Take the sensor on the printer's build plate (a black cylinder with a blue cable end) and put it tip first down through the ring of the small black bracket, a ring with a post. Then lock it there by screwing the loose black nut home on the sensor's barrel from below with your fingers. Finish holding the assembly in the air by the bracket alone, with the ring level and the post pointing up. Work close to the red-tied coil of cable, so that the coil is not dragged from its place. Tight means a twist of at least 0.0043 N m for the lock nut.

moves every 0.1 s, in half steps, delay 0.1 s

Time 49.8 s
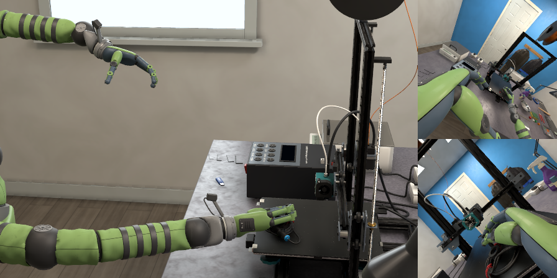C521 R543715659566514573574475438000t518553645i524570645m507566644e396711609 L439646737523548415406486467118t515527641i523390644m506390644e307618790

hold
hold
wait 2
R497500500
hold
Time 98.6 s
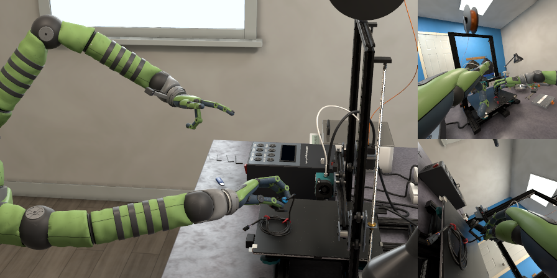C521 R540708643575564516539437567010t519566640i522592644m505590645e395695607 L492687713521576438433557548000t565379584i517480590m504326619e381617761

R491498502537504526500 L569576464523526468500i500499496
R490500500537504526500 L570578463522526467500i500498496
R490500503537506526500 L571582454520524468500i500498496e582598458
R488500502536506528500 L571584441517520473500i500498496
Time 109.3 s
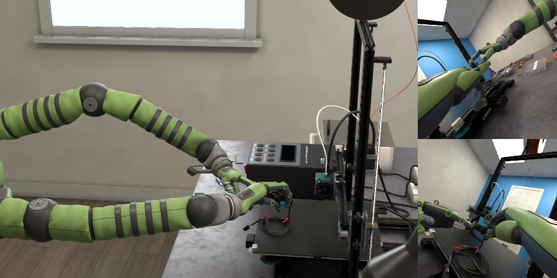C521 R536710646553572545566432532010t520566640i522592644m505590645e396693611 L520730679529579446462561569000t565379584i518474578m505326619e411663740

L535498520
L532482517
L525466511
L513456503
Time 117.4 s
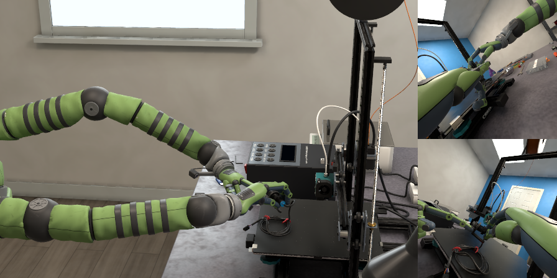C521 R536710646553572545566432532010t519567640i522593644m506590645e396693610 L521730679530579446463561570000t565379584i518474578m505326619e412666739

L532480517
L525466511
L511458501
L498454491
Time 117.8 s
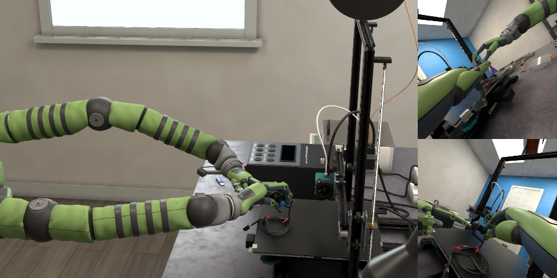C521 R536710646553572545566432532010t519567640i522593644m506590645e396693610 L527728681529579446462561570000t565379584i518474578m504327619e414671740

L483462486
L472468482
L476482486
L484490493
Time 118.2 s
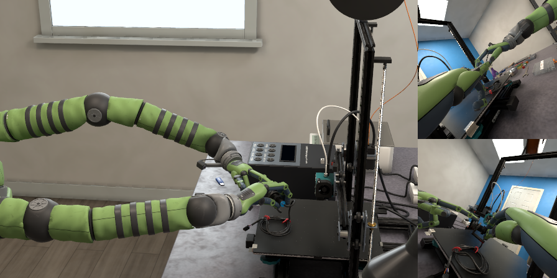C521 R536710646553572545566432532010t519567640i523593644m506590645e396693610 L525722679530579446462561569000t565379584i518474578m504326618e412664739

hold
hold
hold
L485504494
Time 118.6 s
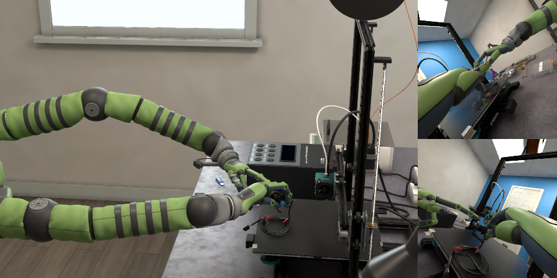C521 R536710646553572545566432532010t519567640i523593644m506590645e396693610 L524722678530579446463561570000t565379584i518474578m504326618e411663739

L474512490
L470522489498500501500
L476532494e498502491
L491538502e503522495
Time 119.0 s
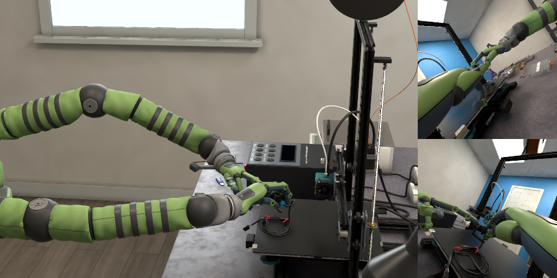C521 R536710646553572545566432532010t519567640i523593644m506590645e396693610 L520725677530579446462562569000t565379584i518474578m504326618e410660739

L504540507
L518532516
L528518521
L535500523
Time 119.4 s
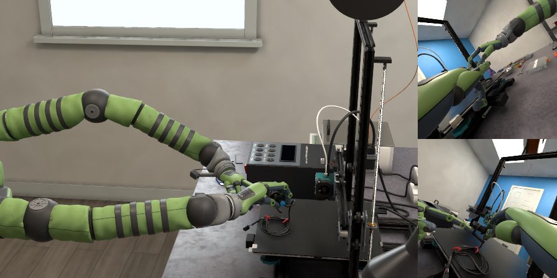C521 R536710646553572545566432532010t519567640i522593644m506590645e396693611 L523731679529579446462561569000t565379584i518474578m505327619e412667739

L532482517
L525466511
L513458503
L496454493
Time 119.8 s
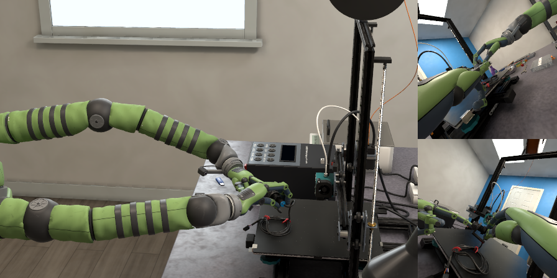C521 R536710646553572545566432532010t519567640i522593644m506590645e396693610 L527727681529579446462561569000t565379584i518474578m504327619e414672739

L483460486
L471472480
L463486481
L462504482
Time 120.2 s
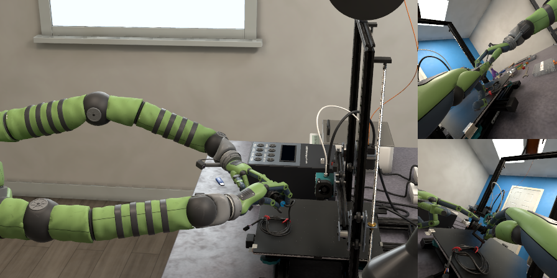C521 R536710646553572545566432532010t519567640i522593644m506590645e396693610 L523722678529579446462562569000t565379584i518474578m504326618e412664739

L466520487
L476534494
L488540502
L505538509
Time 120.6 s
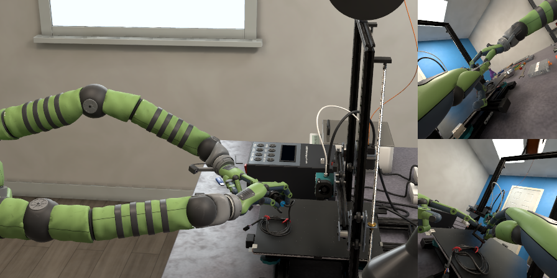C521 R536710646553572545566432532010t519567640i523593644m506590645e396693611 L520727677529579446462562569000t565379584i518474578m505326618e411661739

L518532516
L529516520
L536500522
L532482517
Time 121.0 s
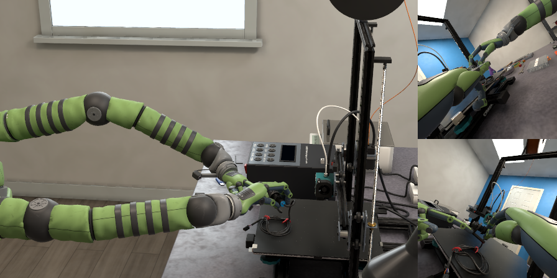C521 R536710646553572545566432532010t520567640i522593644m505590645e396693610 L524731679529579446462561569000t565379584i518474578m504327619e413669739

L525468511
L511458501
L498454494
L481462487e489462486
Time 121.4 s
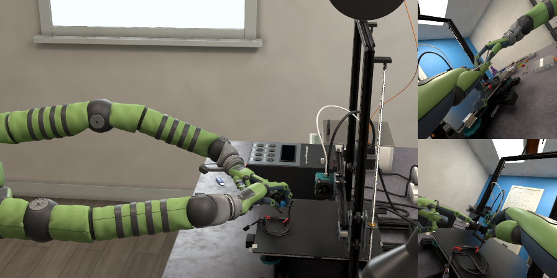C521 R536710646553572545566432532010t520567640i522593644m505590645e396693610 L527725680529579446462561569000t565379584i518474578m504327619e414672740

L469470481
L462488479
L462504482
L469522487
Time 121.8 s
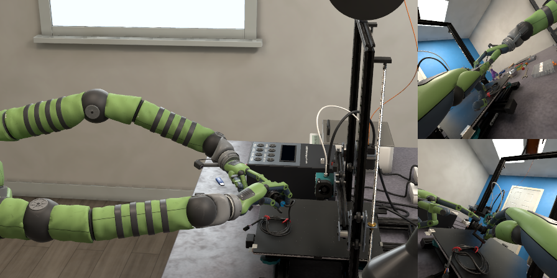C521 R536710646553572545566432532010t520567640i522593644m506590645e396693610 L522722677529579446462562569000t565379584i518474578m504326618e411662738

L476532494
L490538500
L502538509
L518530516
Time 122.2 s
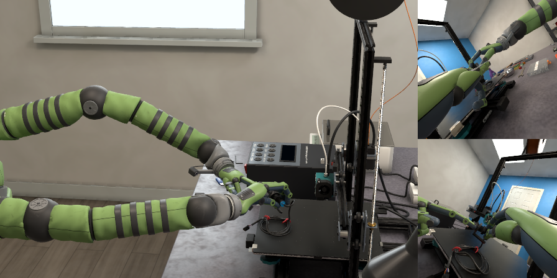C521 R536710646553572545566432532010t520567640i522593644m505590645e396693611 L521729677529579446462562569000t565379584i518474578m505326618e411663738

L528520521
L533500522
L532482517
L525466511
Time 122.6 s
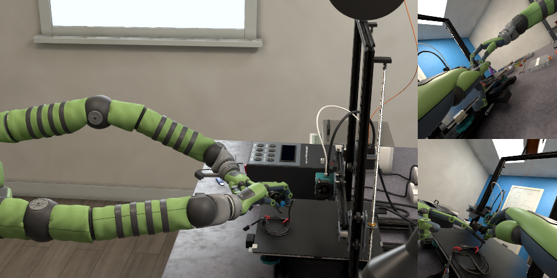C521 R536710646553572545566432532010t520567640i522593644m506590645e396693610 L526730680529579446462561569000t565379584i518474578m504327619e414671739

L513458503
L496456493
L483460486
L472472482
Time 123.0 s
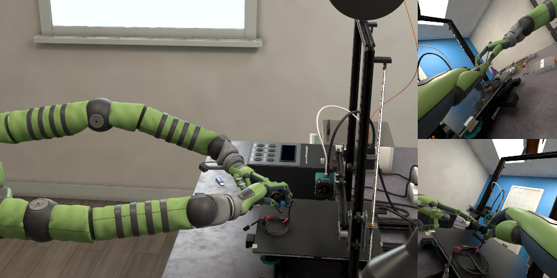C521 R536710646553572545566432532010t520567640i522593644m506590645e396693610 L527724680529579446462561569000t565379584i518474578m504326619e413670739

L463486481
L462506482
L464520485e488474489
L476532494
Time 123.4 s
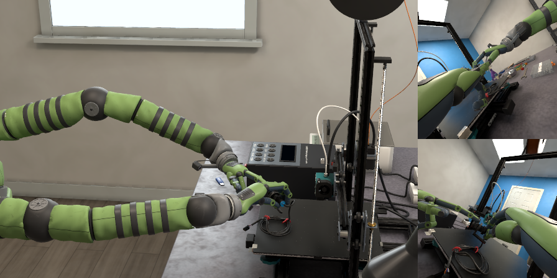C521 R536710646553572545566432532010t520567640i522593644m506590645e396693611 L521724676529579446462562569000t565379584i518474578m504326618e411661738

L488538502
L505538509
L518532516
L529518520
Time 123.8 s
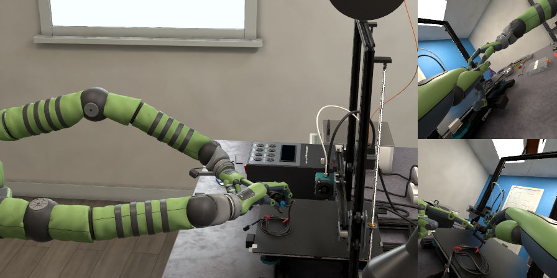C521 R536710646553572545566432532010t520567640i522593644m505590645e396693611 L521730677529579446462562569000t565379584i518474578m505326618e412665738

L535500523
L532482517
L525468511500498500500
L511458501
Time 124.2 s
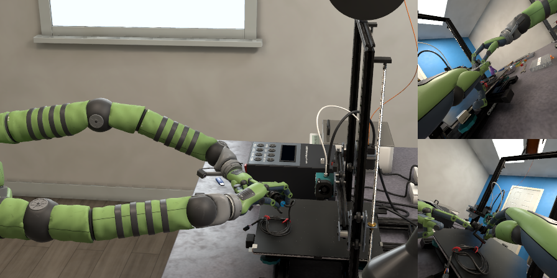C521 R536710646553572545566432532010t520567640i522593644m506590645e396693610 L527728680529579446462561569000t565379584i518474578m504327619e414673739

L496454493
L483460486
L473470483
L476482486
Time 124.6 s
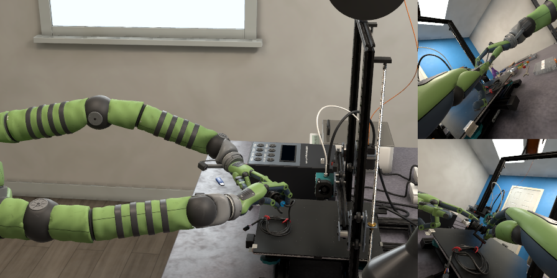C521 R536710646553572545566432532010t520567640i522593644m506590645e396693610 L525722678529579446462561569000t565379584i518474578m504326618e412667738

hold
hold
hold
hold
L486502496
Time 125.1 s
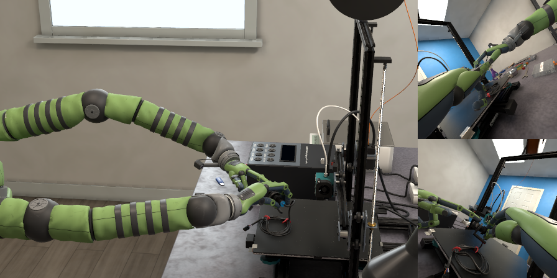C521 R536710646553572545566432532010t520567640i522593644m506590645e396693611 L524722677529579446462561569000t565379584i518474578m504326619e411664738

L474510490502502499500
L470522489
L475532495
L488540502
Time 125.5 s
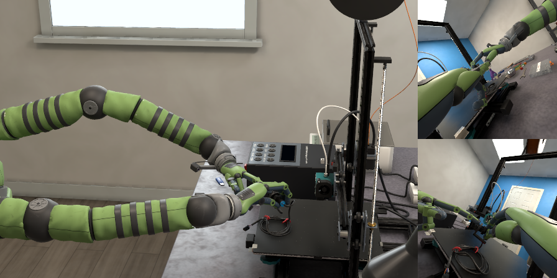C521 R536710646553572545566432532010t520567640i522593644m506590645e396693610 L521725676529579446463561570000t565379584i518474578m504326618e411661738

L503538510
L518532516
L528520521
L533500522
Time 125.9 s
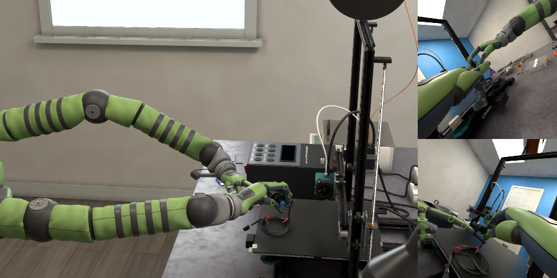C521 R536710646553572545566432532010t520567640i522593644m506590645e396693611 L524731678529579447462561570000t565379584i518474578m504326619e413667739

L532482517
L525466511
L513456503
L496456493
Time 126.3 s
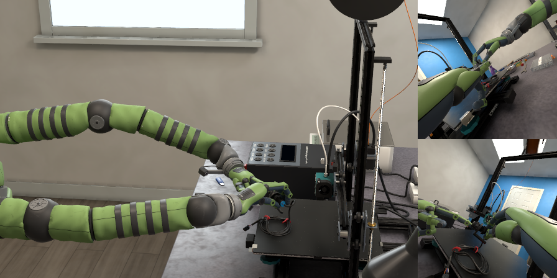C521 R536710646553572545566432532010t520567640i522593644m506590645e396693610 L528727680529579447462561570000t565379584i518474578m504327619e414673739

L483460486e490466485
L471472480
L462486479
L462504482
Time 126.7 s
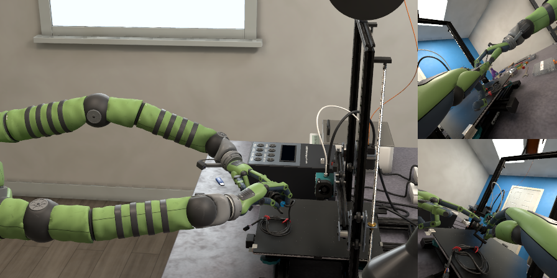C521 R536710646553572545566432532010t520567640i522593644m506590645e396693610 L524722677529579446463561570000t565379584i518474578m504326618e412665737

L466520487
L476532494
L487540500
L505538509
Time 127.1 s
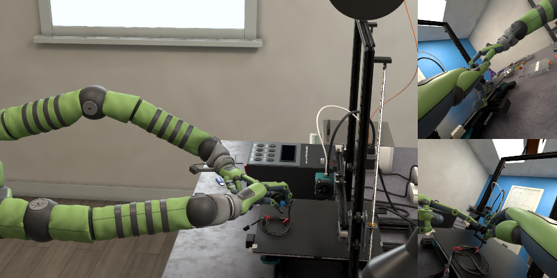C521 R536710646553572545566432532010t520567640i522593644m506590645e396693611 L520727676530579446463561570000t565379584i518474578m504326618e411662737

L517534517
L531518521
L536500525
L532480517
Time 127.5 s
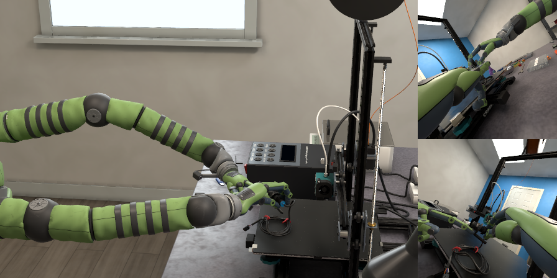C521 R536710646553572545566432532010t520567640i522593644m506590645e396693610 L525731679529579447463561570000t565379584i518474578m504326619e413670738

L523468509
L511456501
L498456494
L484460487
